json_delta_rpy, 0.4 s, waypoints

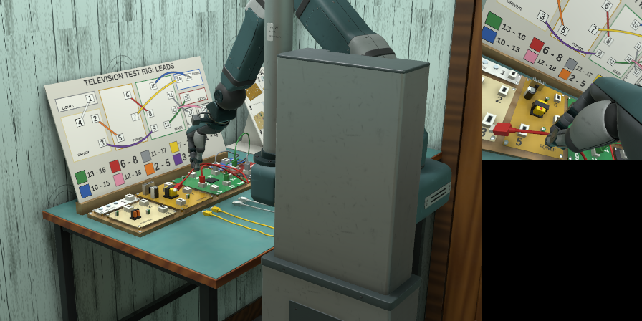R 159 591 138, -10 5 -99, 34 94 1, 0, tips 16 39 126, 17 53 126, 7 45 63. Base. Camera -1073 -563 698, 74 60 -31, 63 -78 0

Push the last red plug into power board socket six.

{"arm": {"position": {"x": -43.6, "y": -90.6, "z": -63.2}, "rotation": {"roll": 2.8, "pitch": 9.8, "yaw": -10.2}, "thumb": {"thumb_x": 1.1, "thumb_y": 15.6, "thumb_z": -4.9}, "index": {"index_x": 1.9, "index_y": -13.6, "index_z": -4.7}, "middle": {"middle_x": 0.0, "middle_y": -0.7, "middle_z": 0.6}}, "base": {"forward": -0.1, "left": 0.0, "turn_left": 0.0}}
